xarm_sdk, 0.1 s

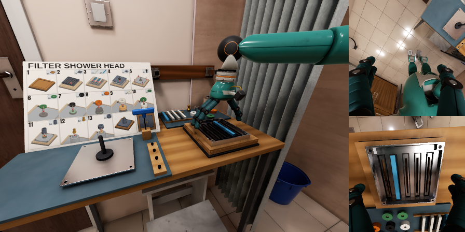R 294 -488 60, 2 2 -100, 54 84 2, 126, tips 0 -93 133, 12 92 135, -12 92 135. L 342 184 389, 0 0 -100, 0 -100 0, 126, tips 0 75 145, 12 -74 147, -12 -74 147. Base. Head -52 22. Camera 165 -73 252, 58 -73 -37, -78 -62 0
right.set_servo_cartesian([294.3, -488.4, 60.2, 178.7, 0.2, 147.3])
right.set_gripper_position(850)
right.move_thumb(0.0, -92.6, 133.3)
right.move_index(11.5, 92.1, 134.8)
right.move_middle(-11.5, 91.6, 134.7)
left.set_servo_cartesian([341.6, 183.8, 388.9, -179.9, 0.1, 0.0])
left.set_gripper_position(850)
left.move_thumb(0.0, 75.1, 145.4)
left.move_index(11.5, -74.0, 146.6)
left.move_middle(-11.5, -74.0, 146.6)
base.move(0.0, 0.0, 0.0)
head.move(-51.6, 21.9)

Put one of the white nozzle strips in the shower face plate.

right.set_servo_cartesian([294.1, -488.5, 47.2, 179.1, 0.4, 147.3])
right.move_index(11.5, 92.3, 134.8)
right.move_middle(-11.5, 91.6, 135.1)
left.set_servo_cartesian([341.5, 183.9, 389.0, -180.0, 0.1, 0.0])
base.move(0.1, 0.0, 0.0)
